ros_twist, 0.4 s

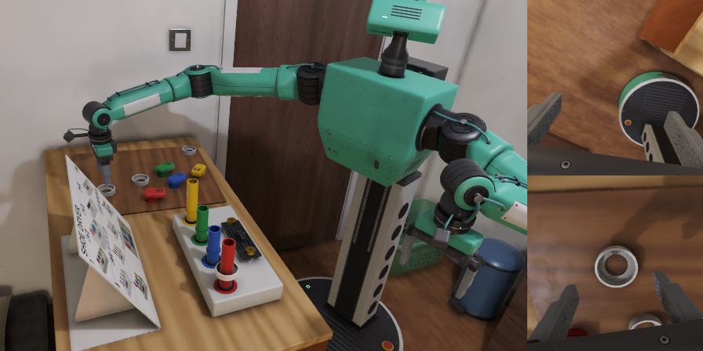R 633 -618 83, -2 0 -100, -26 -97 0, 80. L 454 397 280, 0 0 -100, 0 -100 0, 110. Base. Camera 1187 579 833, -65 -58 -49, -71 70 11

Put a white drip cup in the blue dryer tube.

right_twist: {linear: {x: -0.003, y: -0.002, z: -0.103}, angular: {x: 0.00, y: 0.00, z: 0.00}}
right_gripper: {position: 0.080}
left_twist: {linear: {x: 0.000, y: 0.000, z: 0.000}, angular: {x: 0.00, y: 0.00, z: 0.00}}
left_gripper: {position: 0.110}
cmd_vel: {linear: {x: 0.000, y: 0.000}, angular: {z: 0.000}}
